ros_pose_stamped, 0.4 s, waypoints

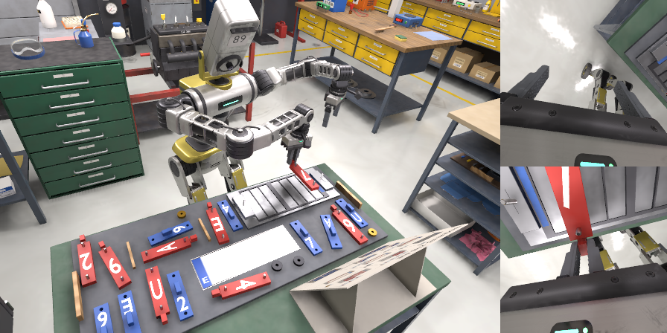R 354 125 102, 0 -7 -100, -26 -96 7, 14. L 319 399 184, 0 0 -100, 24 -97 0, 110. Base. Camera 930 -695 860, -54 55 -63, 67 74 7
right_pose: {position: {x: 0.3537, y: 0.1248, z: 0.1021}, orientation: {x: 0.991, y: -0.131, z: 0.006, w: 0.035}}
right_gripper: {position: 0.0137}
left_pose: {position: {x: 0.3192, y: 0.3989, z: 0.1842}, orientation: {x: 0.992, y: 0.123, z: -0.001, w: 0.001}}
left_gripper: {position: 0.1100}
base: {forward: 0.0000, left: 0.0000, turn_left: 0.000}

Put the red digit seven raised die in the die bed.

right_pose: {position: {x: 0.3537, y: 0.1248, z: 0.0721}, orientation: {x: 0.991, y: -0.127, z: 0.008, w: 0.034}}
right_gripper: {position: 0.0004}
left_pose: {position: {x: 0.3196, y: 0.3993, z: 0.1844}, orientation: {x: 0.993, y: 0.120, z: 0.001, w: -0.002}}
base: {forward: 0.0000, left: 0.0000, turn_left: 0.001}
